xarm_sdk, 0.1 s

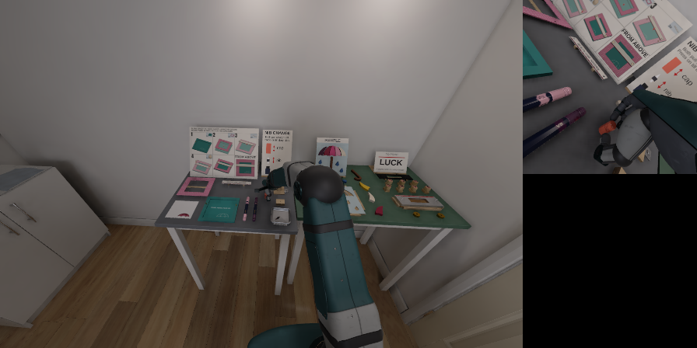R 702 115 11, 0 0 -100, 99 15 0, 17, tips 17 25 106, 17 69 107, 6 43 74. Camera 27 170 666, 80 -3 -60, -4 -100 0
arm.set_servo_cartesian([702.3, 115.0, 11.5, -179.9, 0.0, 98.8])
arm.set_gripper_position(147)
arm.move_thumb(17.4, 24.7, 106.2)
arm.move_index(17.0, 69.2, 107.5)
arm.move_middle(6.0, 43.4, 74.0)

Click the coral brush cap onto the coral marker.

arm.set_servo_cartesian([702.2, 115.3, 11.5, -179.9, 0.0, 98.7])
arm.set_gripper_position(82)
arm.move_thumb(17.4, 29.7, 106.2)
arm.move_index(17.0, 64.3, 107.5)
arm.move_middle(5.8, 43.5, 74.0)
